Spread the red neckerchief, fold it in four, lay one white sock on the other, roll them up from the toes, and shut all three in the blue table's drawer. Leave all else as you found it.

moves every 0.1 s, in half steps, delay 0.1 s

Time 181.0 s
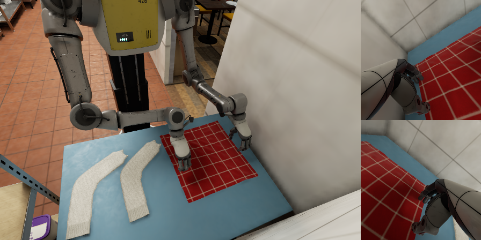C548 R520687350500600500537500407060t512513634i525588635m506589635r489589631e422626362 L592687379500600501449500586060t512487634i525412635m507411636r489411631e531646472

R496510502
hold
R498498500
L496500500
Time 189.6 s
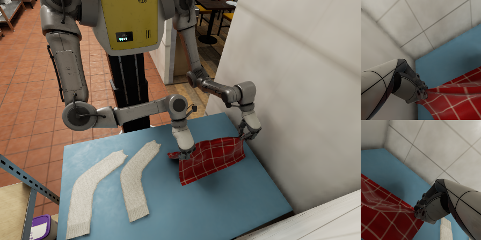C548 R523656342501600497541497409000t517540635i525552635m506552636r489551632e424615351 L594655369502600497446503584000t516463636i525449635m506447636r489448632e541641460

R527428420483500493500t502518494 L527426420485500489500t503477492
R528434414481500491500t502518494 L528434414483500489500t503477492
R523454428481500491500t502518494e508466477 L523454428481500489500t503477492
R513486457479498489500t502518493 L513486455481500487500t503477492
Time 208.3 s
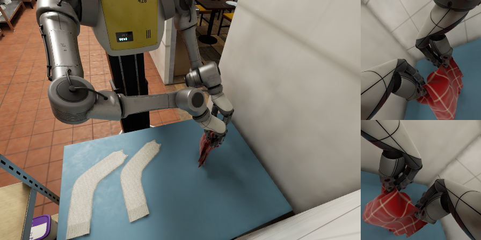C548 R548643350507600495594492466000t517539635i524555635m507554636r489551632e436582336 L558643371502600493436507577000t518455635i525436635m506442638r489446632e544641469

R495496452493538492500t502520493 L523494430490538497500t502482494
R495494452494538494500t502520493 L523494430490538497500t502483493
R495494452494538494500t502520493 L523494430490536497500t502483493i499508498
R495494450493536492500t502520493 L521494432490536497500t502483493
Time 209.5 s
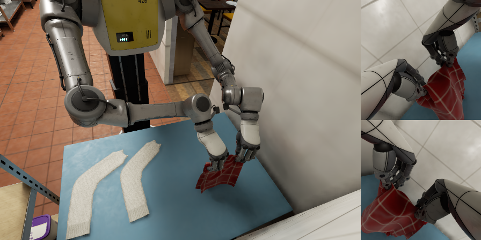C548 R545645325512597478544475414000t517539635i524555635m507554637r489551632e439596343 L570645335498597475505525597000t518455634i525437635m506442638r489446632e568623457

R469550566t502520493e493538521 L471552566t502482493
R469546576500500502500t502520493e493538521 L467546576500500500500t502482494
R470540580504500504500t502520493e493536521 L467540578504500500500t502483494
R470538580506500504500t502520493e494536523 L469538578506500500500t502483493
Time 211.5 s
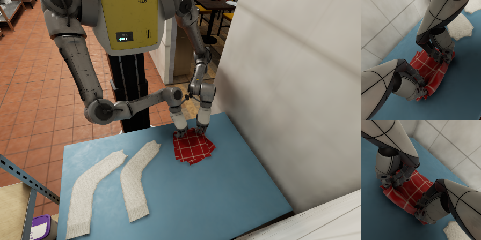C548 R517691397497600507545508411000t517539635i524555635m507554637r489551632e431631372 L543691407500600508506492599000t518455635i525437635m506442638r489446632e547634516

R491506517t502519493 L491508519t502483493
Rt502520493 Lt502482493
Rt502520493 L498500500t502482493
Rt502520493 Lt502482493
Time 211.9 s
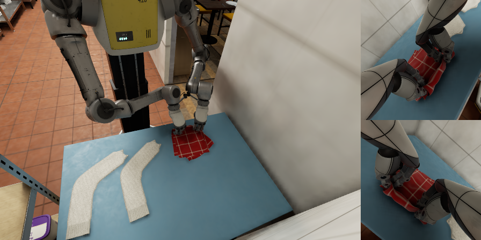C548 R516693401496600508545509411000t517539635i524555635m507554637r489551632e431631373 L541693410500600509506491599000t518455635i525437635m506442638r489447631e546633517

Rt502520493 Lt502483493
Rt502520493 Lt502483493
R498500500t502520493 Lt502482493
Rt502520493 Lt502482494
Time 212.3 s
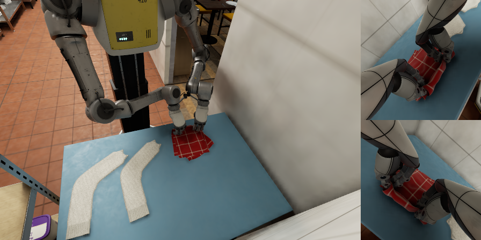C548 R516693401496600508545509411000t517539635i524555635m507554637r489551632e431631373 L541693410500600509506491599000t518455635i525437635m506442638r489447631e546633517

Rt502520493 Lt502482494
Rt502520493 Lt502482493
Rt502520493 Lt502483493
Rt502520493 Lt502483493
Rt502519494i499493497m499493497r500501500 Lt502484494r500499501
Rt500508497i500503500m500504499r500510501 L498496500t500496497i499499499m500499497r499490502
R498496500t498489499i500517501m500519500r500525502 Lt497516500i500486500m500487499r499477502
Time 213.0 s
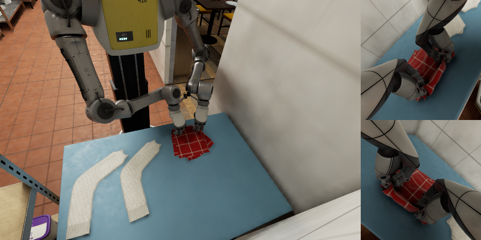C548 R516693401496600508545509411000t517541634i525557636m506557636r489557632e431631373 L541692410500600509506491599000t518454634i525435635m506440637r489442632e546633517

Rt496477499i500527501m500529499r500529501 L498496500t495529500i500478501m500476500r500474500
R498494500t496474500i500527499m500523499r500525499 L498496500t495530500i500480500m500480499r500476499
Rt497484500i500517499m500515499r500513498 L498494500t497517500i500489500m500485499
R496490500i500507499 L496490502m500492499
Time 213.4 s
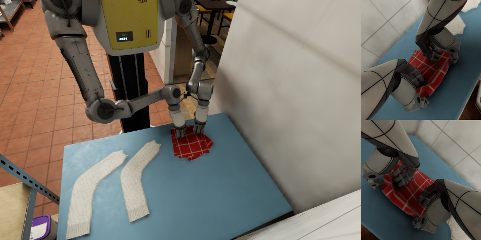C548 R516692401496600508545509411051t513517634i525585635m506583635r489585632e431631373 L541692410500600509506491599050t513483634i525414635m506419636r488415632e546633517

R496470500t500499500 L496468502t500501500
R494448496 L496448500
R483436485498500498500e492486472 L492436499498500500500
R466438468e477482459 L488438499496500500500
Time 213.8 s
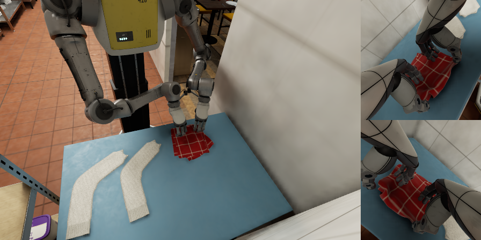C548 R515683399497600508545508411055t513515634i525586635m507586635r489586631e430630370 L541683410500600508506492599054t513484634i525413636m506414636r488413632e548632518

R451448451496500498500e456480451 L484446499496500500500
R440460440494500498500e442480450 L482458497496502500500
R433464434494500498500e434476448 L480462497494502500500
R435464434494500498500e432472449 L480462497494502500500
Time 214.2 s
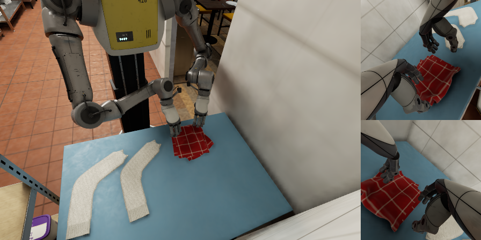C548 R502673386499600504545504411055t513515634i525586635m507586635r489586631e419626360 L537673409500600504507496600054t513484634i525413636m506414636r488413632e549631518

R440464440494500498500e437470454 L482464499494500500500
R446468448496500498500e441472462 L484468499494500500500
R457474457496500498500e452476469 L486474501
R466482466e464480478 L488480501498502500500
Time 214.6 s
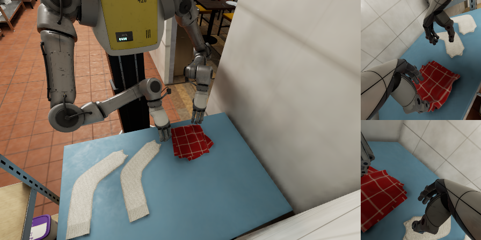C548 R493667376500600501545501411055t513515634i525586635m507586635r489586631e406620352 L535667409500600501507499600054t513484634i525413636m506414636r488413632e548631519

R481490483
hold
hold
hold
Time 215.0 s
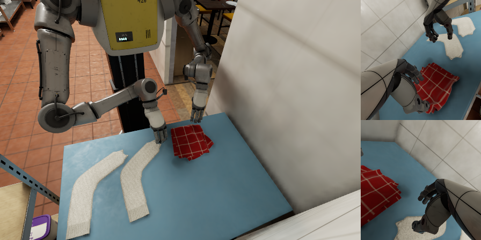C548 R491666374500600500545500411055t513515634i525586635m507586635r489586631e404619350 L534666409500600500508500600054t513484634i525413636m506414636r488413632e549631519

hold
L506502496500488500500t500502500i500499500m500499500r500499500
L513506489500478500500
L521510485500468500500
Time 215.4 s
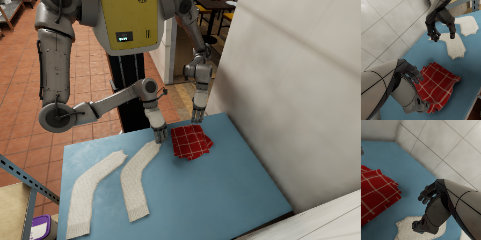C548 R491666374500600500545500411055t513515634i525586635m507586635r489586631e404619350 L536667408499600500500500600056t513485634i525413636m506413636r488413632e546633518

L525512482500464498500
R498498500 L529512482500462498500
L529514482500460498500
L529514480500460498500
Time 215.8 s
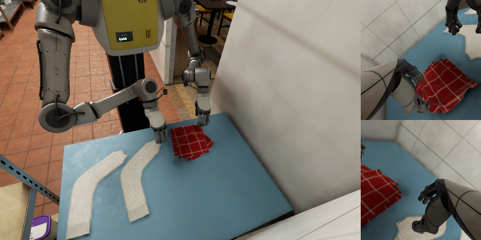C548 R491666374500600500545500411055t513515634i525586635m507586635r489586631e404619350 L542670404499600500474499597057t513486634i525413636m506413636r488412632e536639513

L529514480500460498500
L527514482500460498500
L525518482500460498500
L527520480500460500500
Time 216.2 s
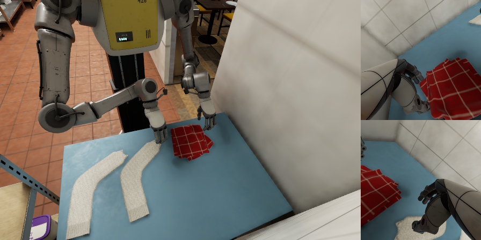C548 R491666374500600500545500411055t513515634i525586635m507586635r489586631e404619350 L548673400499600500448499585057t513486634i525413636m506413636r488412632e526645506

L527522480502460500500
L525526480504460502500
L523530480504462502500
L521530481504464502500e489508453
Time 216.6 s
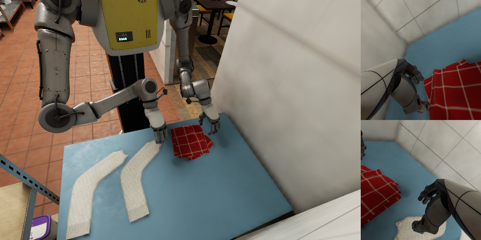C548 R491666374500600500545500411055t513515634i525586635m507586635r489586631e404619350 L554680395496600502424496565057t513486634i525413636m506413636r488412632e519649496

L521528483502464502500e509502459
L517524487502470500500e512502465
L513518491502478500500e512502473
L506508494502488500500e513500483
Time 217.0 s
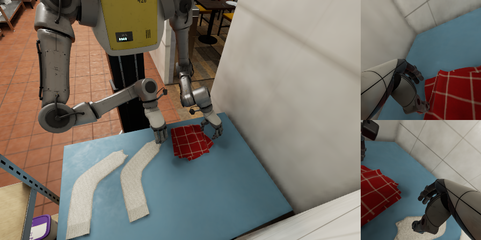C548 R491666374500600500545500411055t513515634i525586635m507586635r489586631e404619350 L557685392495600503413494549057t513486634i525413636m506413636r488412632e520649489

hold
L498498502
hold
hold
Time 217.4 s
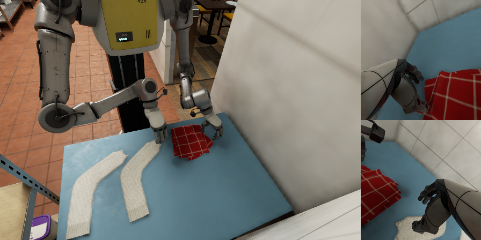C548 R491666374500600500545500411055t513515634i525586635m507586635r489586631e404619350 L557685392495600503413494548057t513486634i525413636m506413636r488412632e521649488

hold
L496516502498496500500t500503500i500497500m500497500r500497500
L492532503498492500500t499504500i500495500m500495500r500495500
L492538503500492498500i500496500
L494530502500496498500
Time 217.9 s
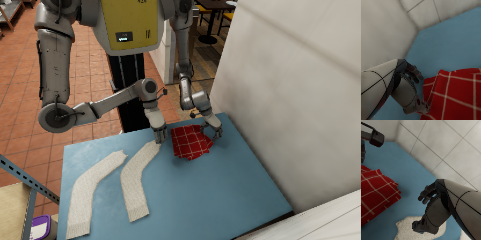C548 R491666374500600500545500411055t513515634i525586635m507586635r489586631e404619350 L557689392494600502411494546063t512489634i525409636m506409636r488409632e518650489

L498526502
L498522502
L498514502
hold
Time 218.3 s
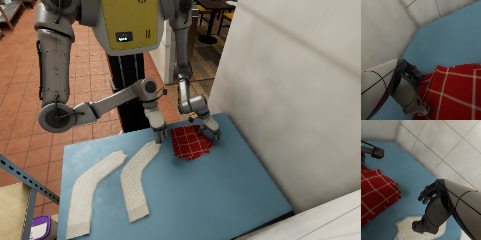C548 R491666374500600500545500411055t513515634i525586635m507586635r489586631e404619350 L556695393495600502411495545065t512490634i525408635m506408636r488408632e517650489

hold
L498502496500514500500t500502500i500499500m500499500r500498500
L497500490500530500500t499505500i500495500m500495500r500495500
L497500488500536500500t499508500i500490500m500492500r500492500
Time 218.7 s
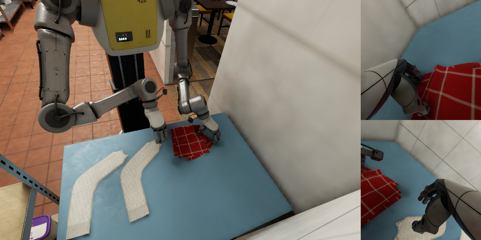C548 R491666374500600500545500411055t513515634i525586635m507586635r489586631e404619350 L556695392496600502414495550067t512491634i524408635m506407636r488406632e520649491

L497500488500534502500t499509500i500487500m500491500r500492500e547490511
L495500488500530502500i501489499e545488509
L495500488500528500500i501493499m500496500
L495500490500524500500
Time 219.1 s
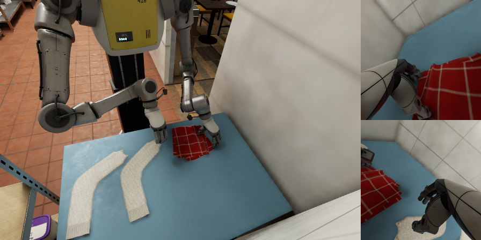C548 R491666374500600500545500411055t513515634i525586635m507586635r489586631e404618350 L555695389497600503427495569087t510500634i525394635m506399635r488398632e528647493

L497500492498520502500t500498500i500502501m500501500r501502500
L498500494498512502500t500493501i499507502m500503500r501505500
Lt500488501i499510502m500505500
Lt500489501
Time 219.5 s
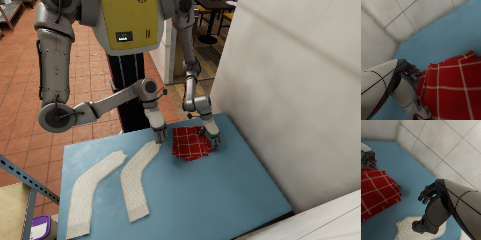C548 R491666374500600500545500411055t513515634i525586635m507586635r489586631e404618350 L555695387497600503436496577082t511496635i525396636m506400635r489401632e531646493

Lt499494500
Lt499500499i500503500r500502500
L498496502t499503499
L498474502t499504499m501501500r500503500
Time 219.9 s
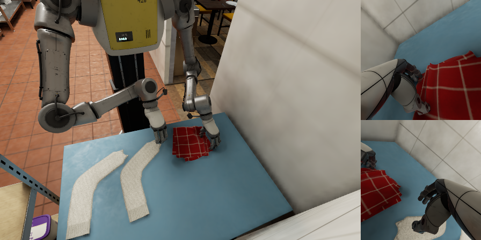C548 R491666374500600500545500411055t513515634i525586635m507586635r489586631e404618350 L555695387497600503436496577071t512489635i524401636m506403635r489403632e531646493

L498448504502502500500i501501499m501502500r500504500
L491430511500508500500t499507499i501498499m500497500r500495500
L480428523498516498500t499508499i500496499m500494500r500491500
L478446528498516498500i500496500
